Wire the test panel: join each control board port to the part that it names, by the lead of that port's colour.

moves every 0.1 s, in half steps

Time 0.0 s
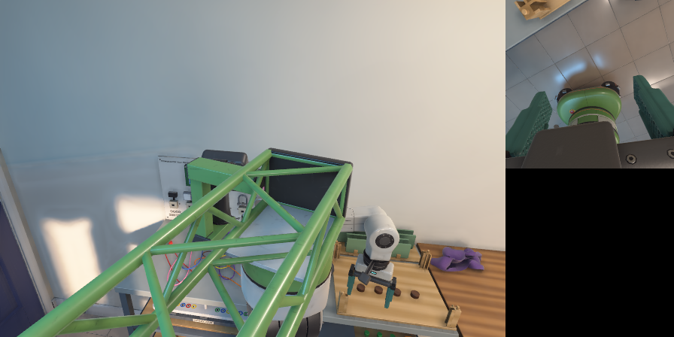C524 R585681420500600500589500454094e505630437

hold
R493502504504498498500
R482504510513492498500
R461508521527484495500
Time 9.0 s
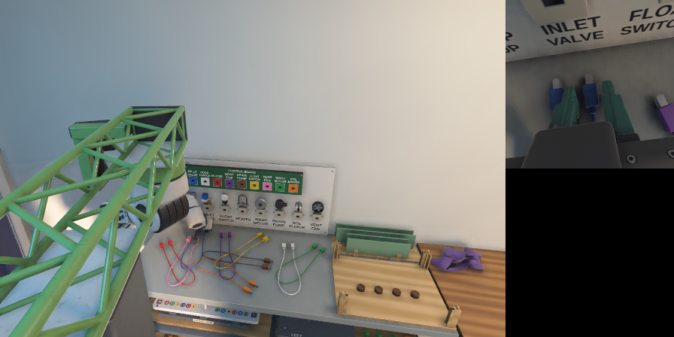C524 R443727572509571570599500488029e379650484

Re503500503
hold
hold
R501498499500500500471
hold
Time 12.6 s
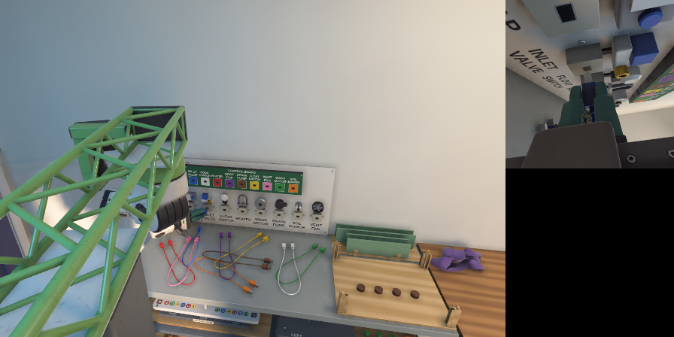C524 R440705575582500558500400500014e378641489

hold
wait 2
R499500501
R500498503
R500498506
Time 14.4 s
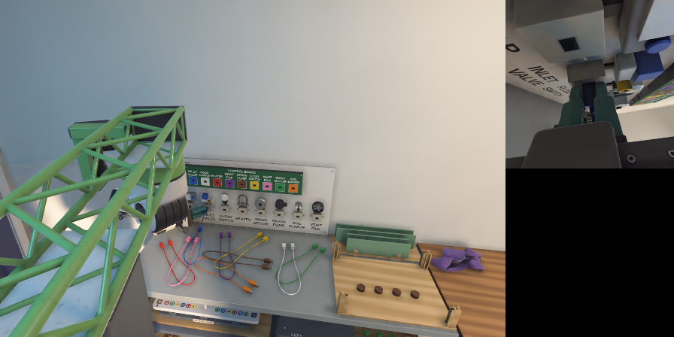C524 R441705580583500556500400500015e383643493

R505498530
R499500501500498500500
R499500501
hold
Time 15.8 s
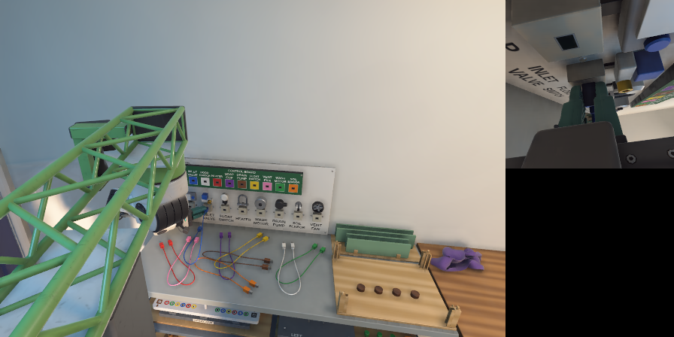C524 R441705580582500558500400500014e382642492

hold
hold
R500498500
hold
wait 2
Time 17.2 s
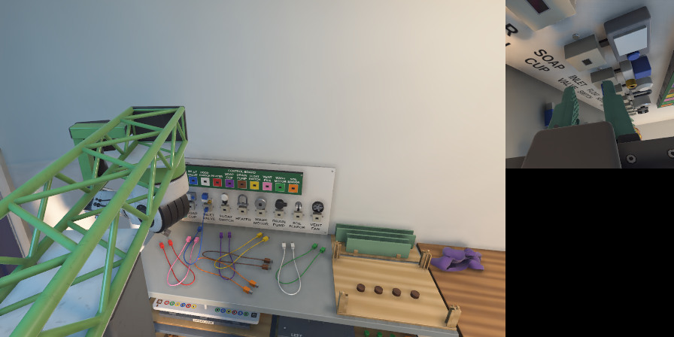C524 R418705576574513566522403494029e369634481

R483512506510482565500
R492512500507484565500
R496510496503486564500
R500510492502488562500
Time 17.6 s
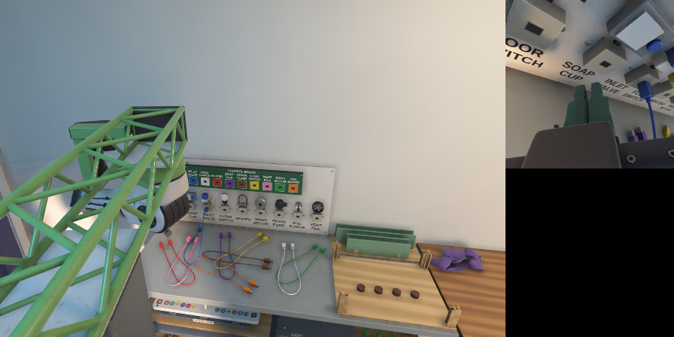C524 R415709577549541577569428494001e362628475

R504510490499490559500
R508510486495492558500
R514508483490496560500
R519508480485500560500
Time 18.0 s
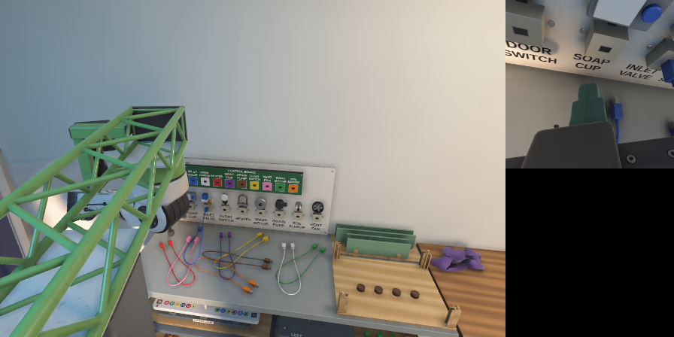C524 R416710574524559577593464499000e361630472

R535510475475508556500
R546512475466516550500e555420602
R559518487463522536500e568436600
R565522504468522519500e570456586
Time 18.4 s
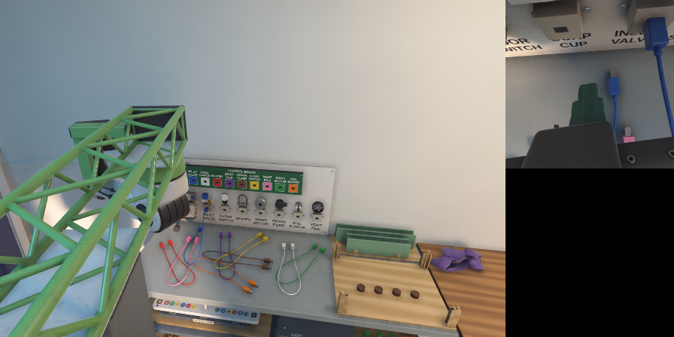C524 R424712570507577564600496494000e371618490

R554522515480514506500
R535518522
R515512514497500500500
hold
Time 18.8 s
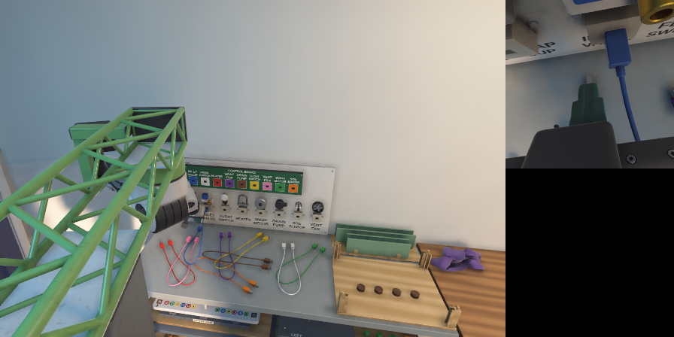C524 R434717573508585553599500486000e380617499

hold
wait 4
R499498499
hold
hold
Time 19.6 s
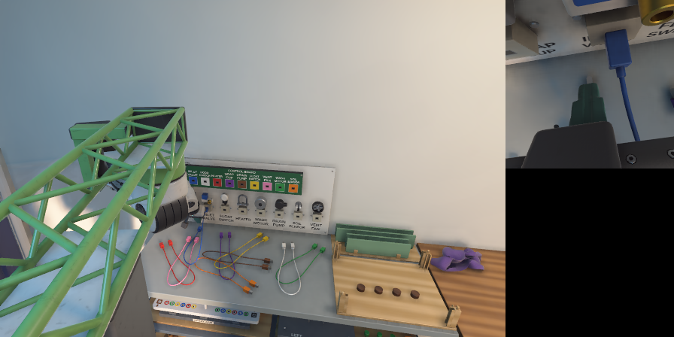C524 R434717573508585553599500486000e380617499

hold
R500506500504500498530
R500512500508500500500
R499520499513500498500
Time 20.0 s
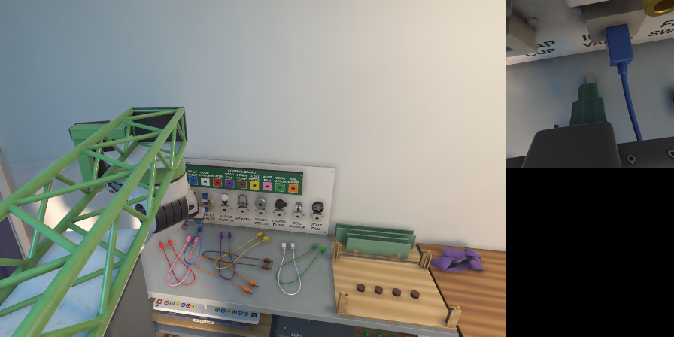C524 R434719573508582556599500486000e379619498

R499524501517498497500
R497526500518498498500
R499526499518498498500
R500526500518498498500e492554471
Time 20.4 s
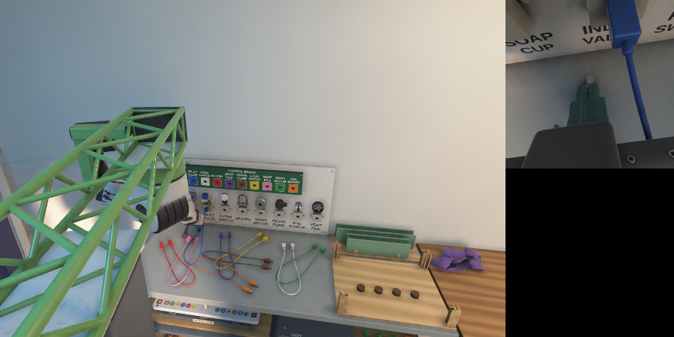C524 R433724573509575565599500487001e376631492

R500524500516498498500e496548475
R500520500e500534483
R500524500500498500481e504524493
R501506501500500500500e503506500
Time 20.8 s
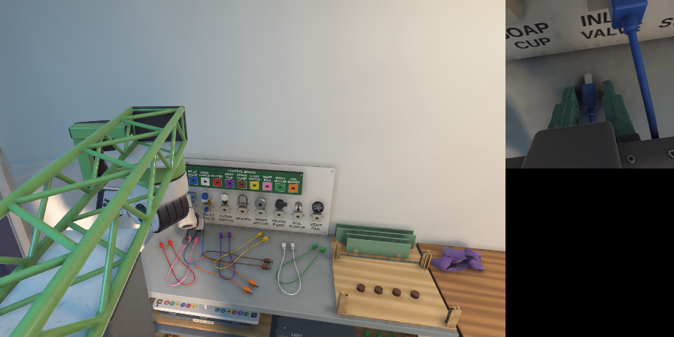C524 R433728573508571570599500488030e376638488

R500500497
hold
hold
hold
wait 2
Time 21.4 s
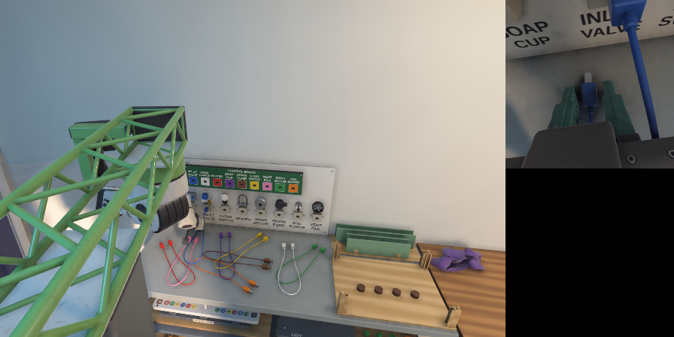C524 R433728573509571570599500488030e376638488

hold
hold
hold
hold
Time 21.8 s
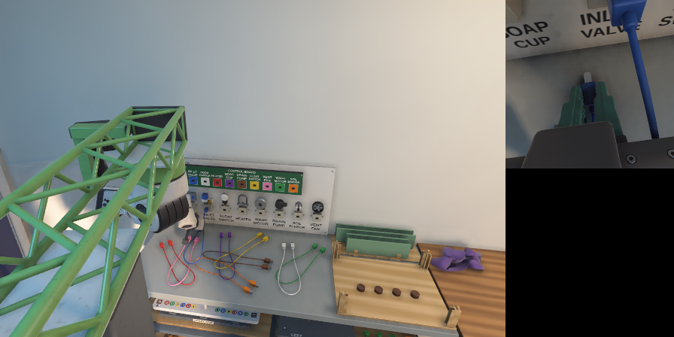C524 R433728573509571570599500488015e376638488

hold
hold
R498486490
R497468477
R493436466504506501500
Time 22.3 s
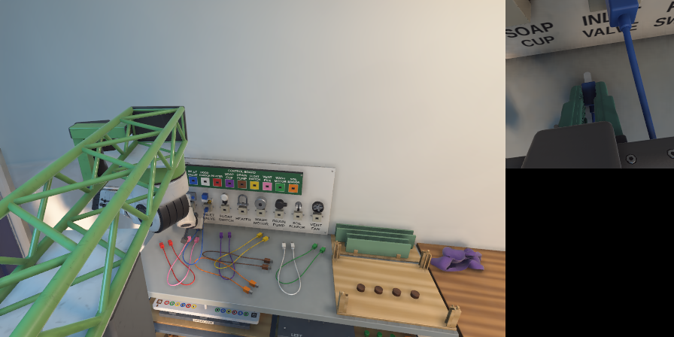C524 R433723570509571570599500487014e373636486

R496414463511514503500e452446466
R497422477523528513500e459456467
R500446494535540527500
R502460507542538537500
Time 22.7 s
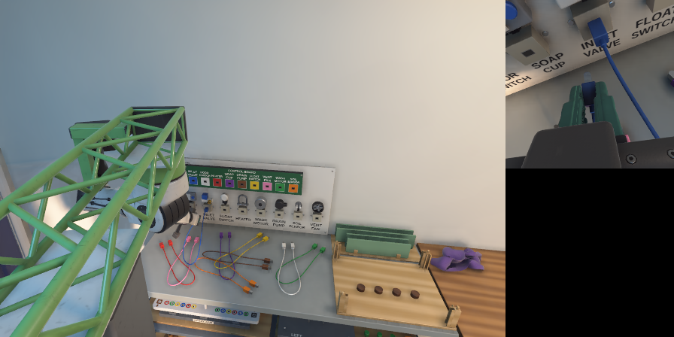C524 R432709566517558580593518467014e365629479

R500462508545530543500
R502464507548520545500
R500462506549512547500e501552470
R500458506551502545500e509556476
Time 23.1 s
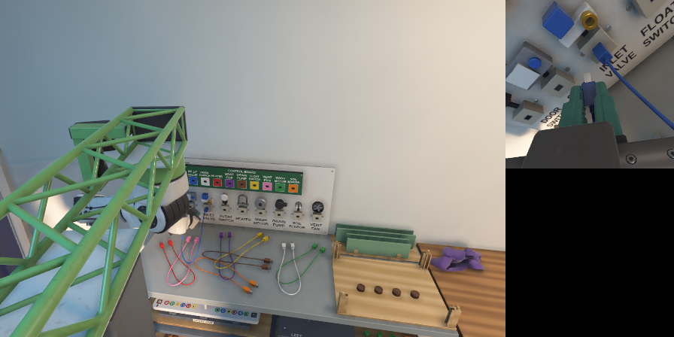C524 R432701568513533593575558469015e364636473

R499454504551494545500e516558483
R496450502549484547500e525562491
R496444499547474547500e531558502
R493438496534464546500
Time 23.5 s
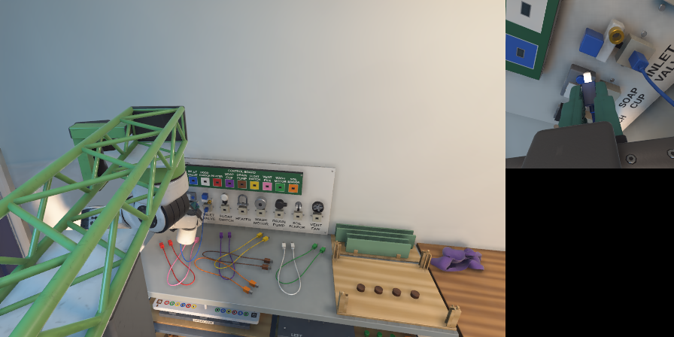C524 R431692568498505600556583497015e368648471

R490434493521456545500
R487434490503450541500
R487438490488448539500
R489446495483448542500e548516545
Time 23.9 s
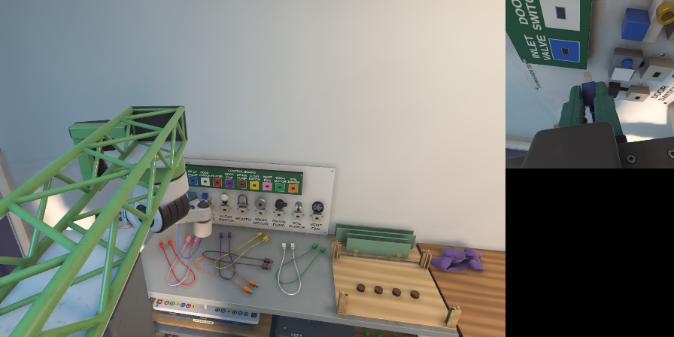C524 R428676566461494592520597515015e376653478

R492454503481454543500e555536530
R494456527478466529500e547544511
R494458547476480513500e540534507
R497474550485492505500e527516512
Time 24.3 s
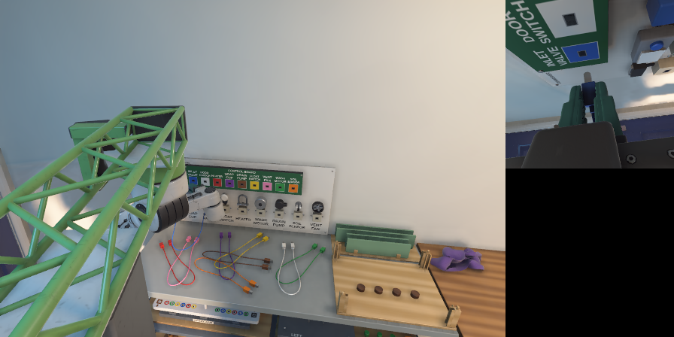C524 R427669572443498582501600503015e386660482

R503490541
R503498523
hold
hold
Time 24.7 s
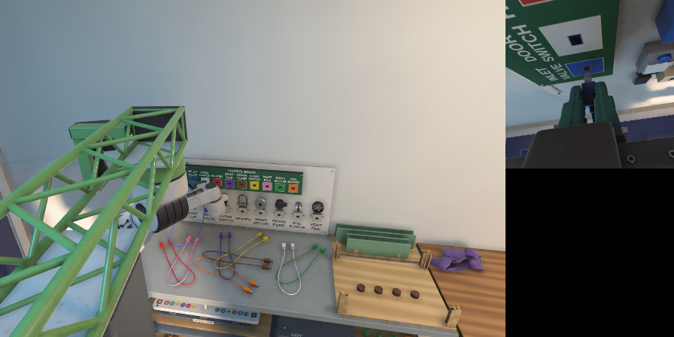C524 R427668577443500582500600500015e389660484

hold
hold
R500498500499500501500
R500498503499498501500
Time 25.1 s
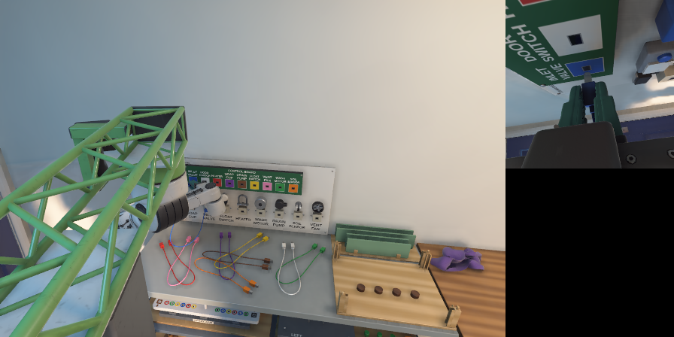C524 R427667577443500582500600500015e388660484

hold
R500500506500498500500
R502500510
R503500511
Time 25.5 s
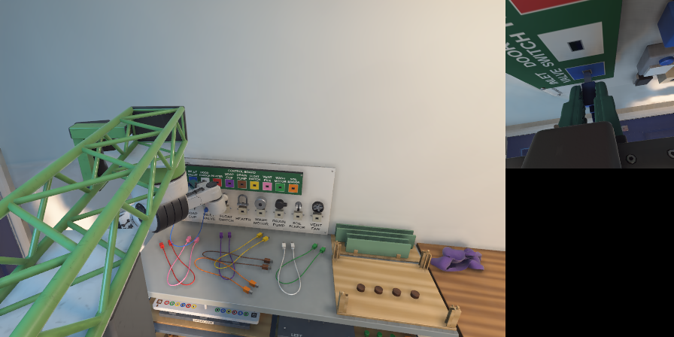C524 R427667579441500581500600500015e390660486

R503500511
R503500514
R503500520
R503500523
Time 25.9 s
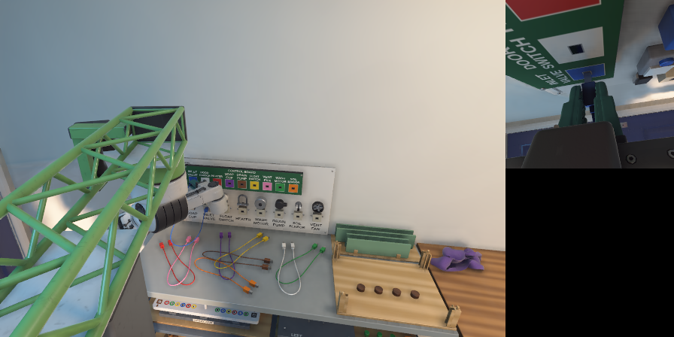C524 R428667579439500579500600500015e391661487

R504500528
R500502503500500500500
hold
hold
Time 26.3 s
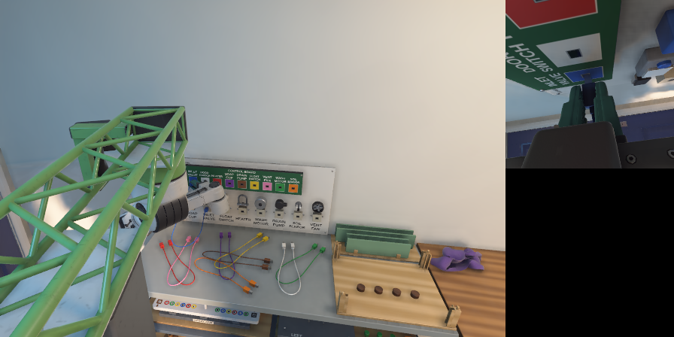C524 R428668579439500579500600500015e392661487

hold
hold
hold
R497496494
R495498487
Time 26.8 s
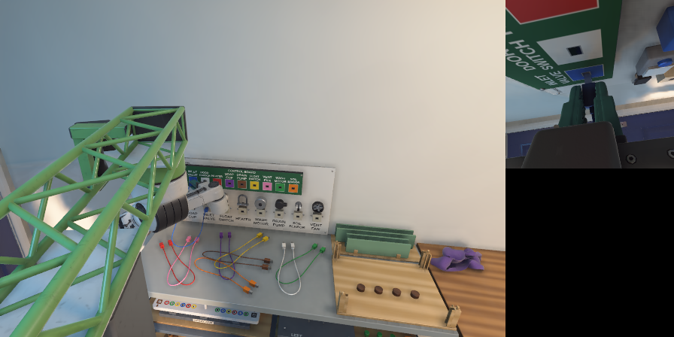C524 R428668578439500579500600500015e392661487

hold
hold
hold
hold
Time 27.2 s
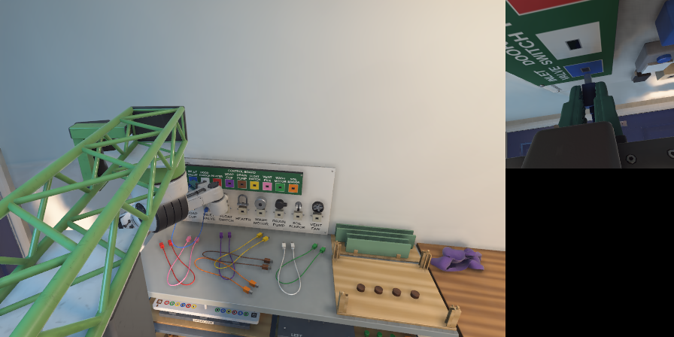C524 R428668577439500579500600500015e391661486

hold
hold
R501498501500504500500
R503496503500508500500
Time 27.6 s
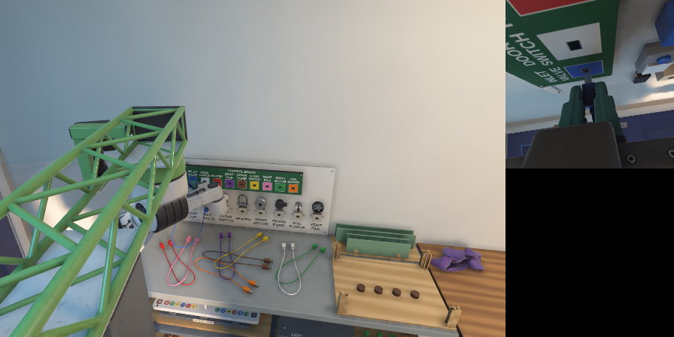C524 R428668578441500580500600500015e391661486

R503496506500510500500
R503496508
R502498513
R502500513
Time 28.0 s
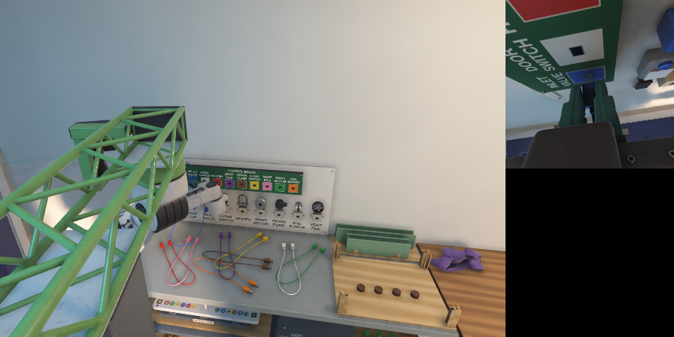C524 R428667580443500582500600500015e390660485

R502498513
R500498514
R502498516
R502498516
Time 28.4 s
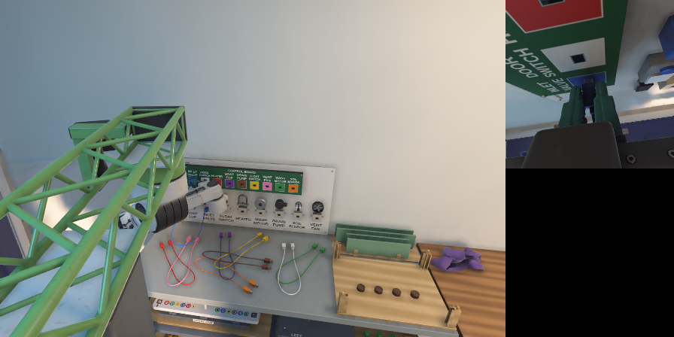C524 R429667581443500582500600500014e391660486

R502498521
R502498524
R501498525
R502498527
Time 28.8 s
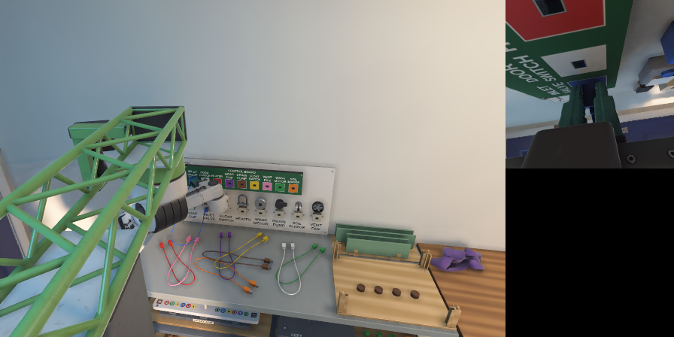C524 R429667582442500581500600500015e392660487

R500500500500502500500
hold
hold
R501500501
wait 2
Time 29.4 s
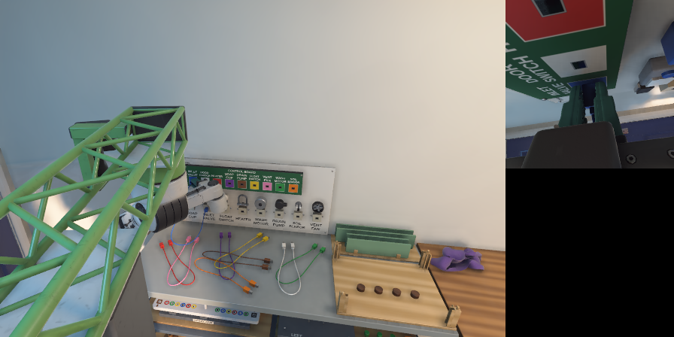C524 R429667582442500581500600500014e392661487

R501498499500504500500
R500498497
hold
hold
hold
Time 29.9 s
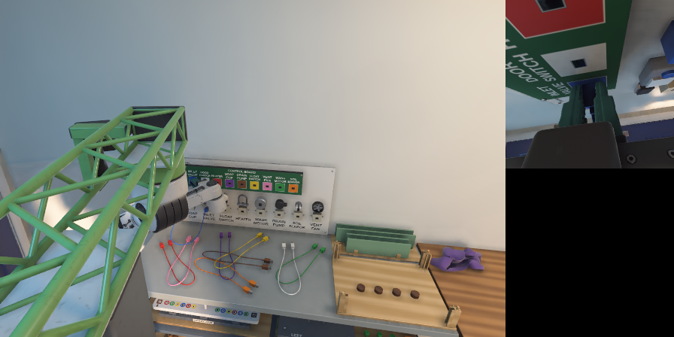C524 R429667582444500583500600500014e391660486

R501498496500500500515
hold
hold
hold
hold
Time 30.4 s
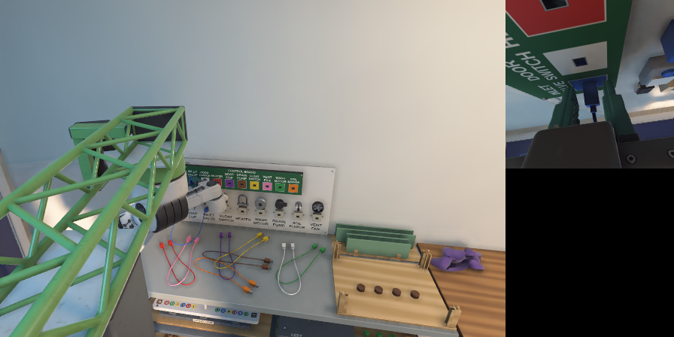C524 R429667582444500583500600500029e391660486

hold
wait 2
R501498482
R502492458
R496478425
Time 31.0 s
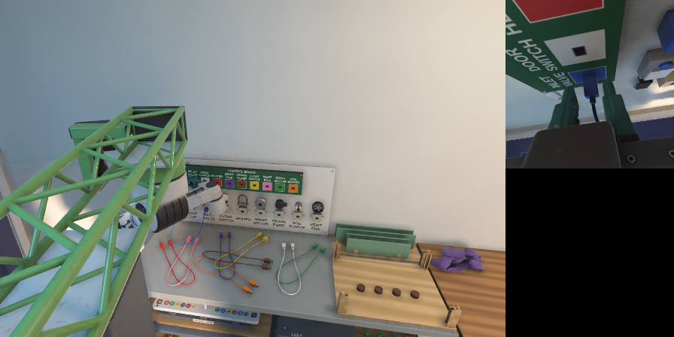C524 R429667577444500583500600500029e389661484

R494470404503502500500e475544427
R514474409515518492500e479560403
R545488427526534484500
R571510451522548474500
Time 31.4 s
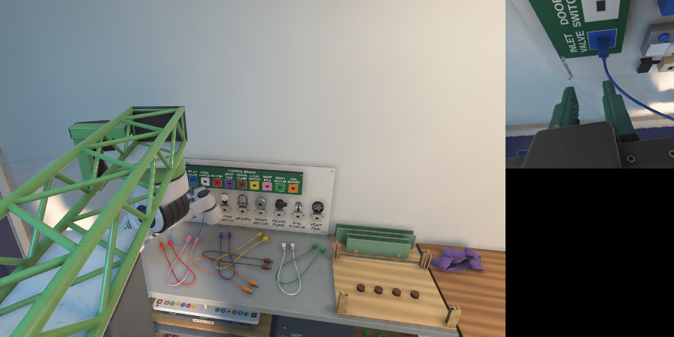C524 R432662559454495589507599509029e383669468

R585530471508556466500
R590542483492558462500
R590546486481556462500
R589548488471554464500e469462507
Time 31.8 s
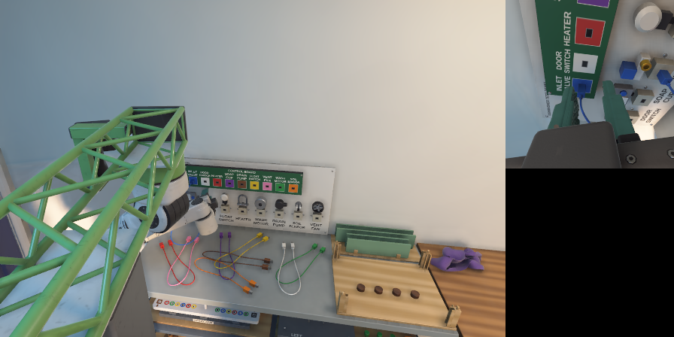C524 R451670554493505600534594498029e377667462

R587548489465552464500e470450523
R583550491457548467500
R583552491451544470500
R583552491448538473500
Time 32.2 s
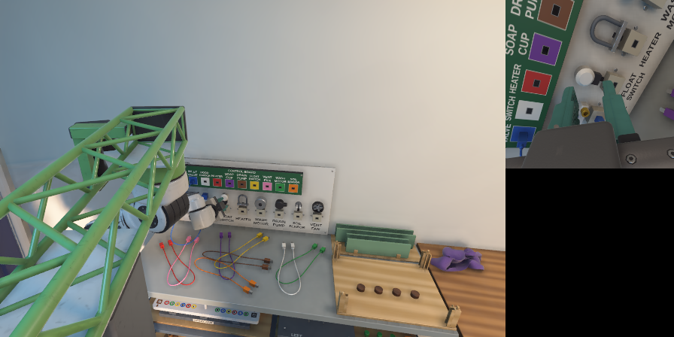C524 R469681552530530590548577458029e372656469

R582554489446532476500
R578556491441522480500
R575554494439514486500e545430601
R573556495437504490500e562440600
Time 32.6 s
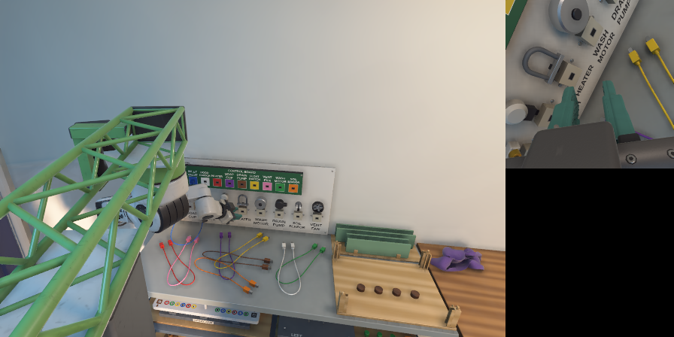C524 R485693550550557565548545425029e377643487

R568556498438492496500
R562560501439478503500
R555562506442470509500
R549566516451468511500e600514551
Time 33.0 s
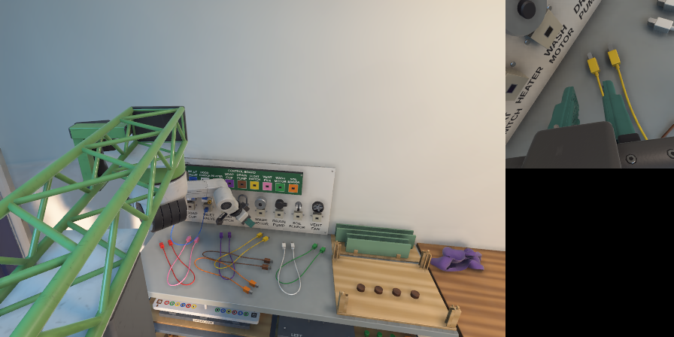C524 R498706550542581541559510420029e396640503

R539562526462468511500e595516540
R528548529479480508500e569516524
R515530525e537510510
R505514515500498500500e514506502
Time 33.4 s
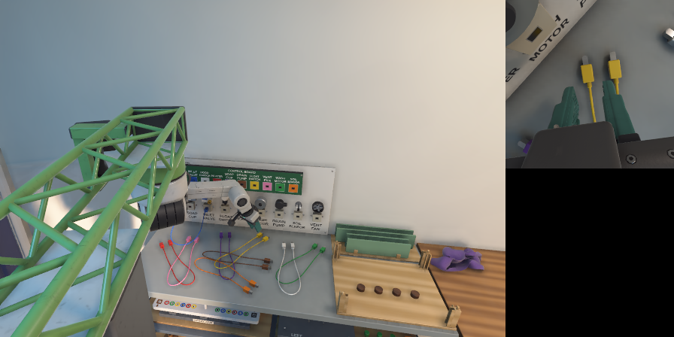C524 R504716555532590531570500428029e411643509

hold
hold
R500498500
hold
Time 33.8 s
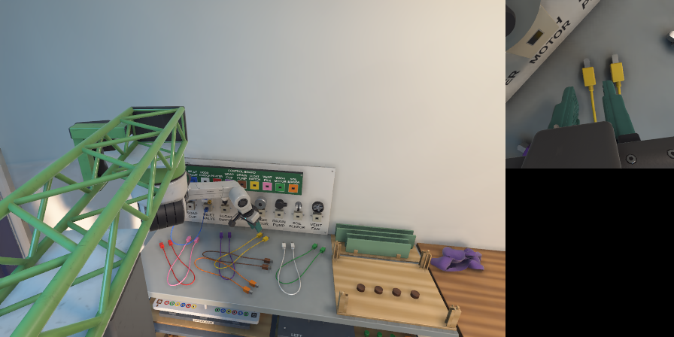C524 R505717556532589531570500429029e411643509

R504506504504500496500
R509514508510500490500
R512524514518500484500
R513532515523500478500
